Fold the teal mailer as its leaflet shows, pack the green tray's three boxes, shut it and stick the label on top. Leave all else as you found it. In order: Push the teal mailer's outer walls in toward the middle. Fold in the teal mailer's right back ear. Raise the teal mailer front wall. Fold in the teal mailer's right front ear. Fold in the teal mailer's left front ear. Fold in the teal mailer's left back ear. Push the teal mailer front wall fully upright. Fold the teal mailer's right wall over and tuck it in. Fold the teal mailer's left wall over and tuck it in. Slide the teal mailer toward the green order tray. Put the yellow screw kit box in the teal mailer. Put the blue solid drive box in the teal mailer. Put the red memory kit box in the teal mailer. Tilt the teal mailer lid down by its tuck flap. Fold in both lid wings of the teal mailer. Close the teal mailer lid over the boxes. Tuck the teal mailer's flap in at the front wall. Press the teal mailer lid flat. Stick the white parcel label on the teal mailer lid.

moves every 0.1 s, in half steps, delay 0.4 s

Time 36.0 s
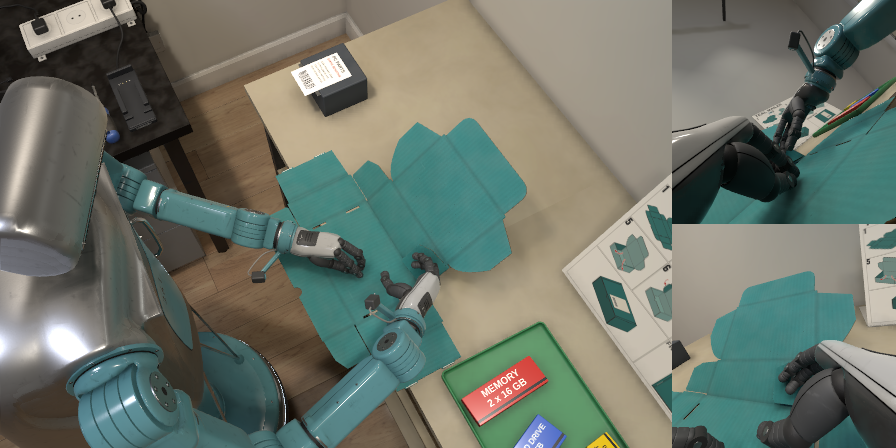C562 R508790379463557574589500545050t515515624i521584625m504577625e448770285 L485797381567570475429570507000t514455623i522448626m504450626e369775420

R488442446493492481500
R496444455490490474500
R501452464488490472500
R503470478492492483500
hold
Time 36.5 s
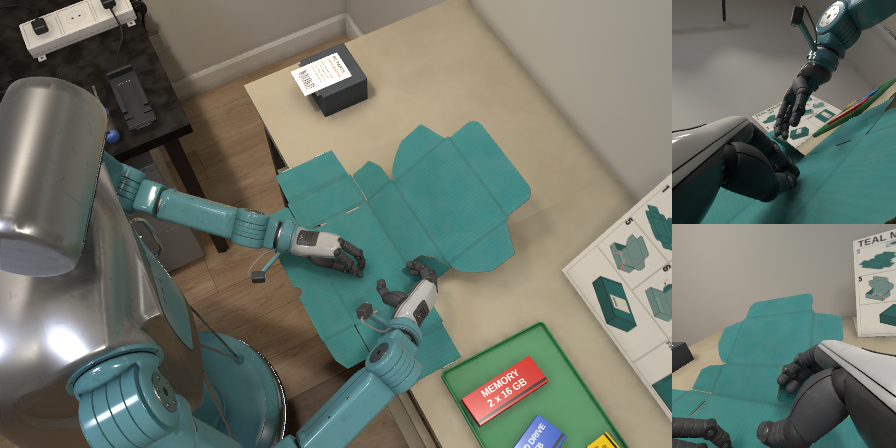C562 R505781370465561572589496546048t515515624i521579625m504578625e446769279 L485797381567570475429570507000t514455623i522448626m504450626e369775420

hold
R502502502500500500500
hold
hold
R473504492498496486500 L501488504501500504500t501499500i499507498
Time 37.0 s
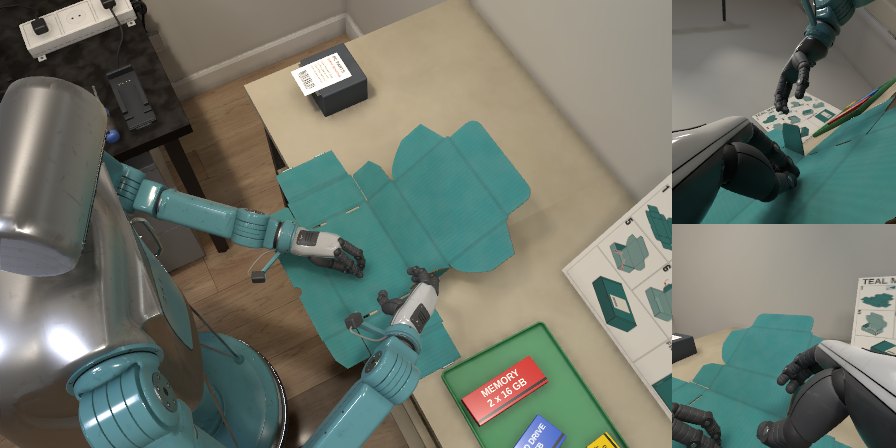C562 R505773363471570566584486552048t515515624i521579625m504579625e449766271 L485797381567570475429570507000t514455623i522448626m504450626e369775420

R445508486498492469500 L505466507505502509500t501506501i499499500m500495500
R432510484497490463500 L509460509508504515500t501519502i500485501m499479503
R432512484495490463500 L512474516511506524500t501527501i500478500m499471502
R434514484495490463500 L515486520512508528500t501524501i500478500m501480500
R434514484497490463500 L515490520514508530500i500484499m501488498
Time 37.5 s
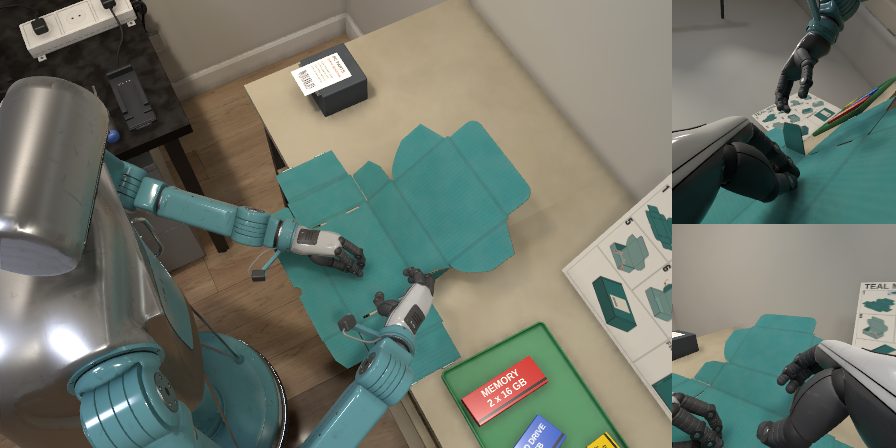C562 R501774362475572564582480553048t515515624i521579625m504579625e447766269 L485796381565572476428569508000t514456623i522449626m504451626e369775421

R434512484497490465500 L513494520516508531500m501495498
R431514486497490465500 L513496520514508530500
R431520488497490463500 L515496522514506530500
R428528492497490463500 L517496523514506530500
R429546502499494465500 L518496519514508530500
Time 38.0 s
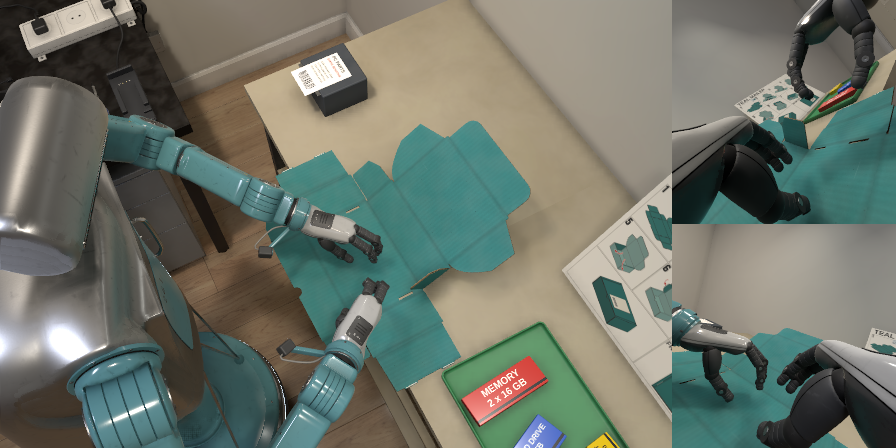C562 R484778357497579561566456561048t515515624i521579625m504579625e430766258 L488791386546587481415549519044t515483625i521424626m504424626e384765439

R432564512500498470500 L516498518514508530500
R447570519501502478500 L515502520514508528500
R467566519502502486500 L514506518514506526500
R490556515 L512512514511504522500
R511540510502500498500 L507520507506504515500
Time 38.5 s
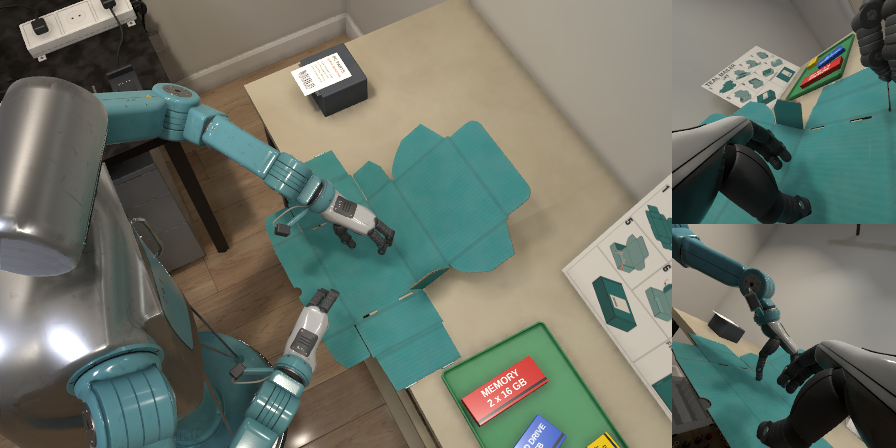C562 R467786356519578560544439566048t515515624i521579625m504579625e413762249 L491790392519598491407521529048t515485625i521422626m504421626e400752447

R527522512 L503528505e511496494
R532506517 L502532502
R526482514 L500532500
R515460506 L500528500
R513450506 L498528502
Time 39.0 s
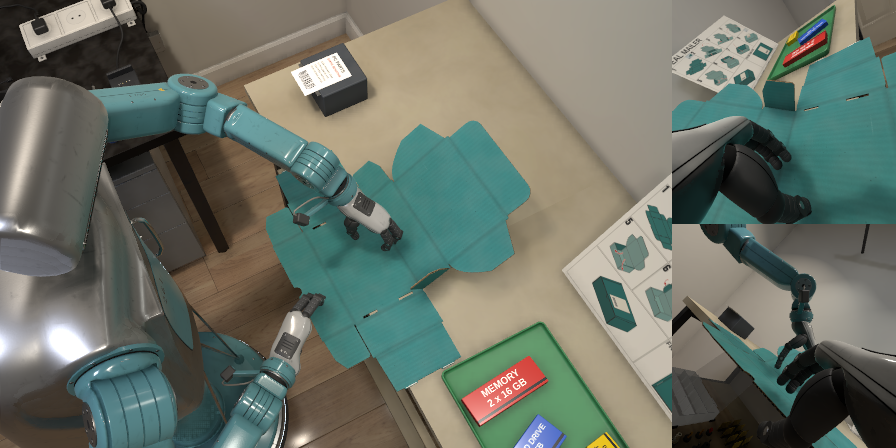C562 R463800360527574561539434564048t515515624i521579625m504579625e409763252 L493794396500600500406500535048t515485625i521422626m504421626e410744446

R519450509 L496528501t501498500
R527450512t499503500 Lt501497500
R530450514
R534452517t498507500e512518530 Lt501496500i500499500
R538458518t497509500e518518533
